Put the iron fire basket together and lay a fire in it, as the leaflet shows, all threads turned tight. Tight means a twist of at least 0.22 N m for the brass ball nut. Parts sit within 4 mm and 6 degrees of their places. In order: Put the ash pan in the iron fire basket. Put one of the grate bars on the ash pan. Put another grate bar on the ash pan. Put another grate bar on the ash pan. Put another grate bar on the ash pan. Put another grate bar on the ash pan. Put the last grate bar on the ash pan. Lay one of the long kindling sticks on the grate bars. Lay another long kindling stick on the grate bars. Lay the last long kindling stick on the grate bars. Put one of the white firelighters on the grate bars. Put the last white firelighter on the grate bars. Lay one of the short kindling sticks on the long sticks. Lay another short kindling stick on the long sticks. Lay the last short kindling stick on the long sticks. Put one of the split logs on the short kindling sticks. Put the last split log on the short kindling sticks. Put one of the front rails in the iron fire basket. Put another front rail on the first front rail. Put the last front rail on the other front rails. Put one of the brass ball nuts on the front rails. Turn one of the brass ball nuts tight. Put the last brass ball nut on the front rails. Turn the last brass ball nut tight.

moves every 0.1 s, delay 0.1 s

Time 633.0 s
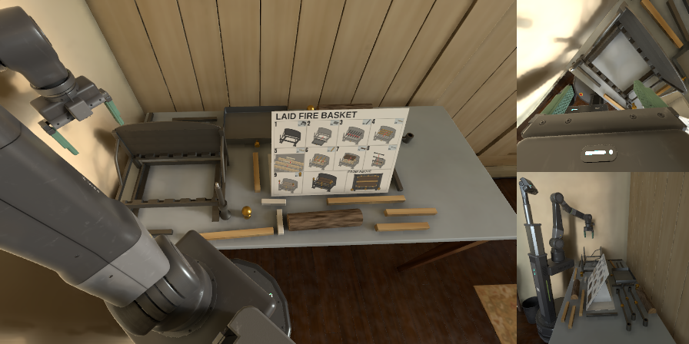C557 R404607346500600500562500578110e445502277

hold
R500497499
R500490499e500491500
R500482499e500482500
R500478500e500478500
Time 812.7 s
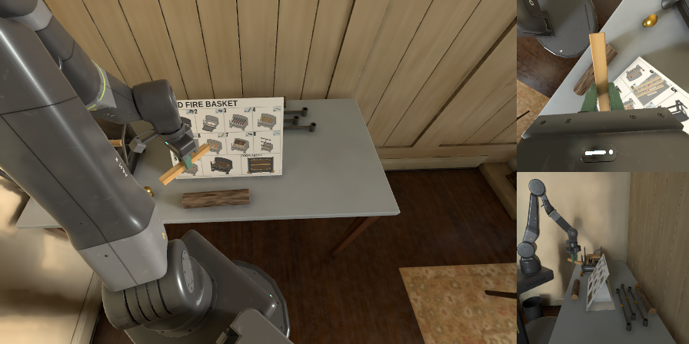C557 R441640352500600500422500562019e443507297

R438493517500485500500
R439496520500485500500
R439498522500486501500
R440499522500486501500
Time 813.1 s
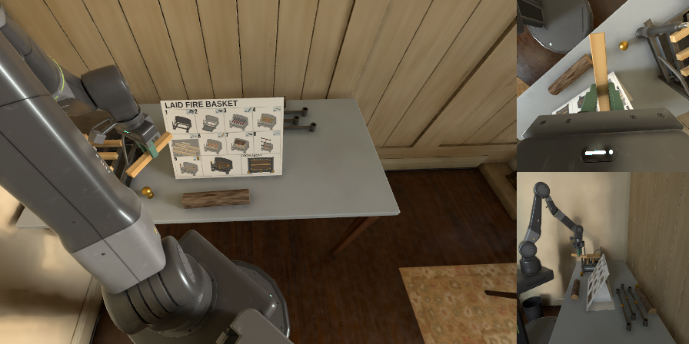C557 R415638359501600500410501544019e433510301

R440500523500486501500
R440500523500486501500
R440500522500486501500
R441501522500486501500
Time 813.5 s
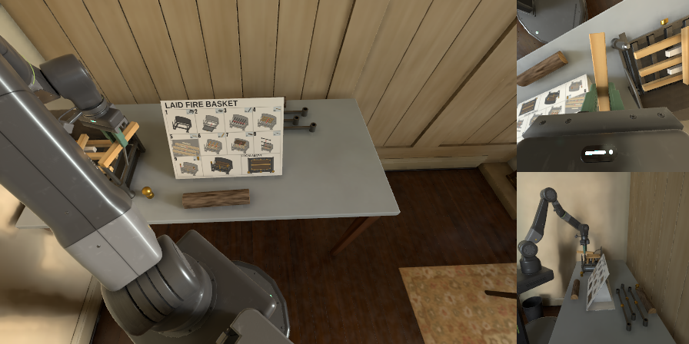C557 R389638369500600500403500524019e419517308

R441504521500486500500
R443509521500486500500
R449519518500487501500
R458528515501490501500
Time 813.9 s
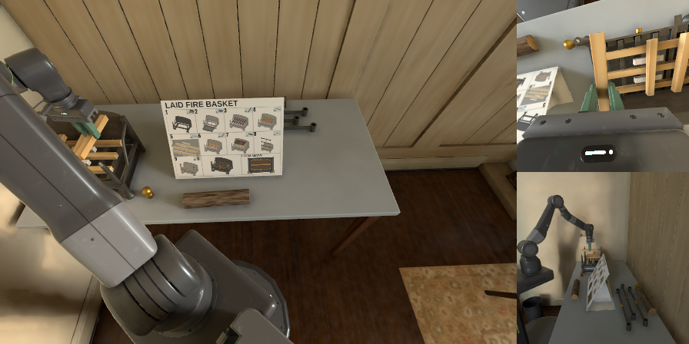C557 R365643378501600499400501503019e405529316

R475530509501494501500
R490525503
R499513501
hold
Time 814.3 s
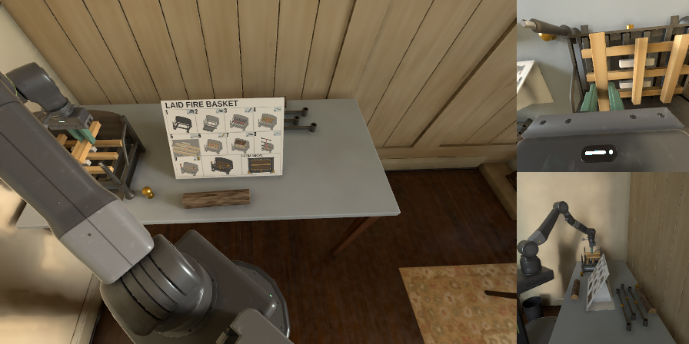C557 R358653380500600500400500498019e398537320

R501499499500500500500
R501499499
R501502500
R499513503
R498525505500500501500
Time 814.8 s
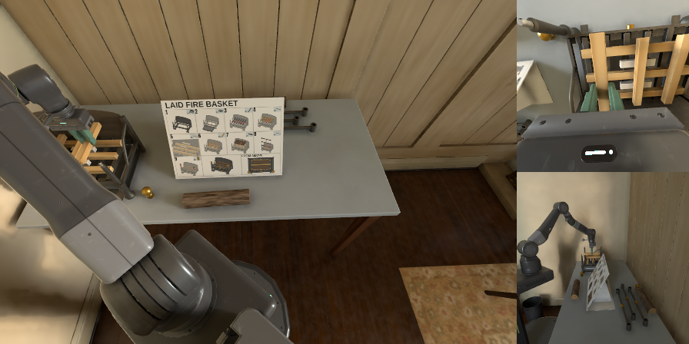C557 R358654381500600500400500498019e397538321

R498533505
R499533504
R499526502
R500517500
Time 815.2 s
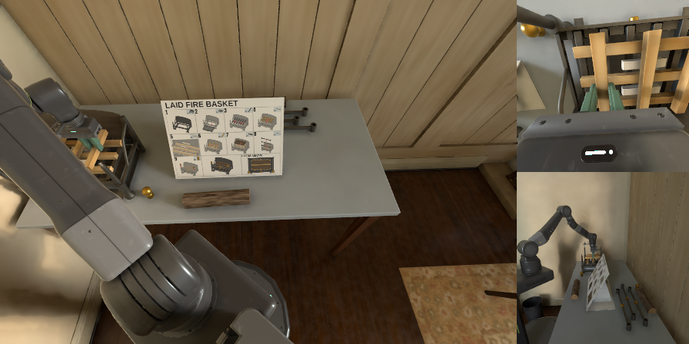C557 R357668383500600499400500498019e393546326

R500508499
R500502499
hold
hold
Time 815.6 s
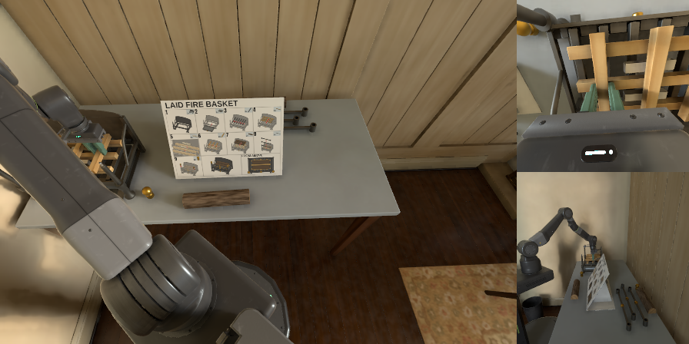C557 R357671383499600500400499498019e392548327

R500499499
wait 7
R501499499500500500512
hold
hold
hold
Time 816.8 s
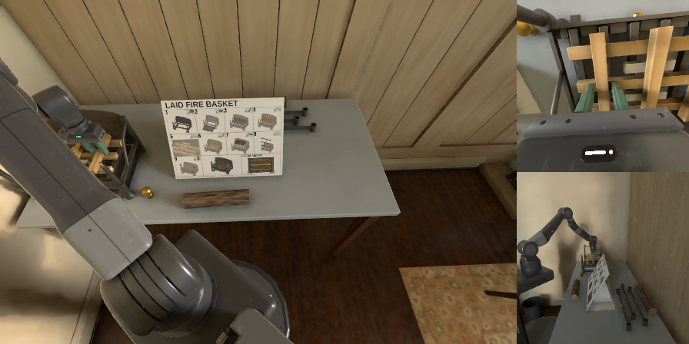C557 R357671383500600500400500498031e392547327

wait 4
R501499499
hold
R501499499
hold
R501499499
hold
R501492499
R501481499
R512475495499505500500
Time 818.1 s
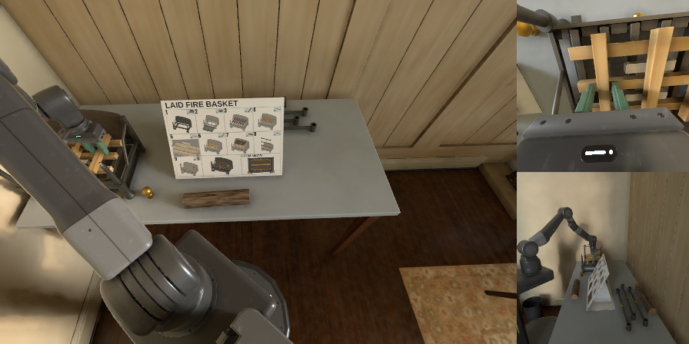C557 R357669383500600500400499498031e394545325

R531478489498512500500
R548488485498519501500
R557499482498523500500
R560505480497525500500
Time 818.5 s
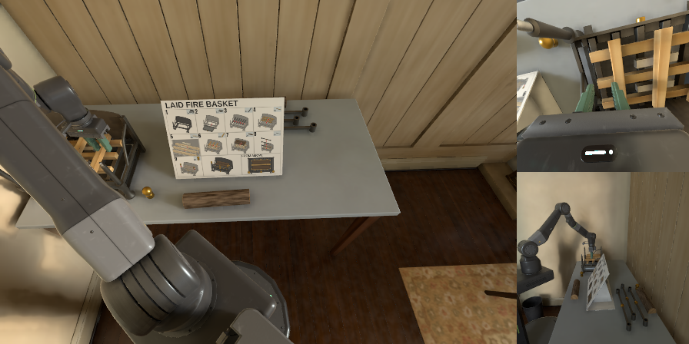C557 R372662378498600498402499519031e404535323

R560506480497525501540
R561506480497525501540
R561506480497525501540
R561507480498525501540
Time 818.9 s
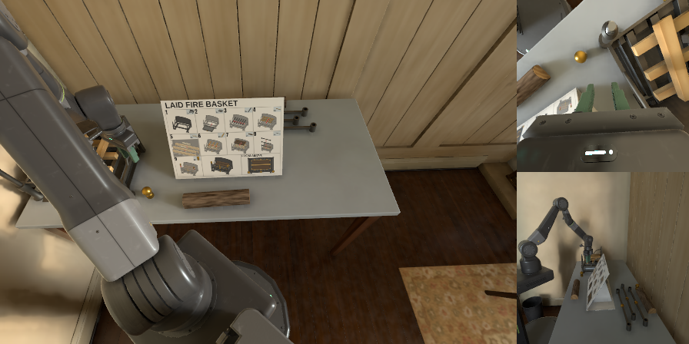C557 R398665370495600494416499554041e417528324

R560506480498524501520
R560506480498524501500
R560506481498525501500
R560506481498525502500
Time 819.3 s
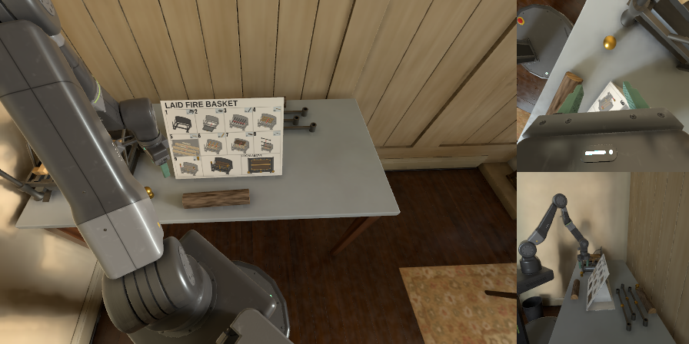C557 R424668362490599494441499581072e431525327

R560506481498525502500
R559506481499524502500
R556506482499523502500
R546505484499519501500
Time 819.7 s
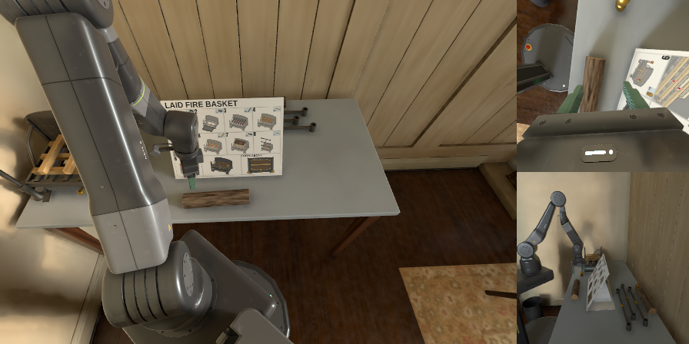C557 R449670354484599496474499597072e449524331

R533504488499514501500
R518502494500508500500
R507500498
hold
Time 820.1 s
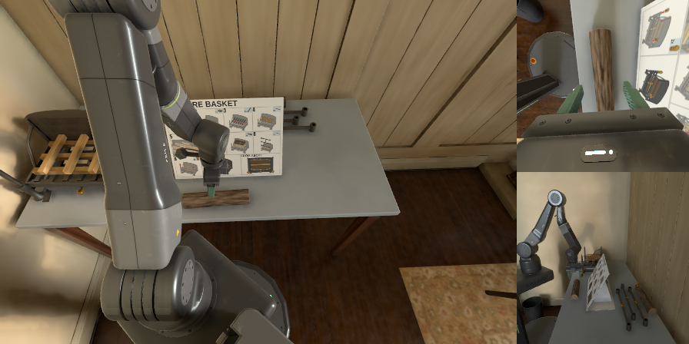C557 R461672350482598499492500600072e456524332

R499500499
R499500499500500500500
R500508499
R502521500
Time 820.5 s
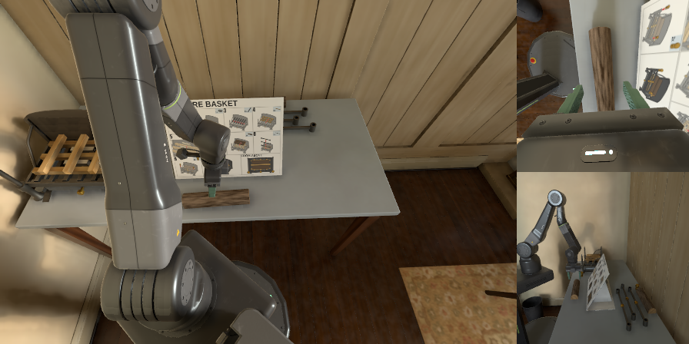C557 R461672350483598499492500600072e456525333

R503532501
R503537500
R502535499
R501529499
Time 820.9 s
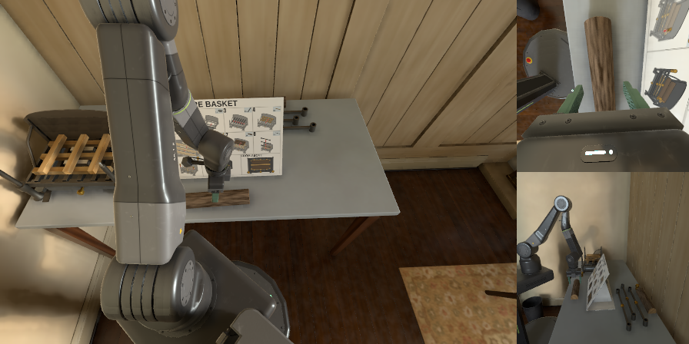C557 R463686350483598498492500600072e459538346

R500524499
R499521499
R500515499
R500506499
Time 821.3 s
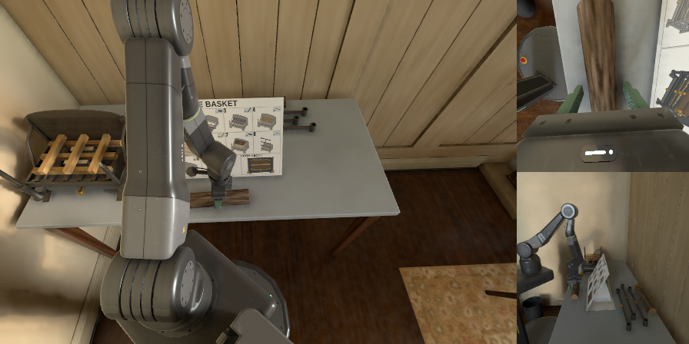C557 R463697351483598498492500600072e460547353

hold
R500499499500500500460
R500500499500500500460
R500500499500500500460
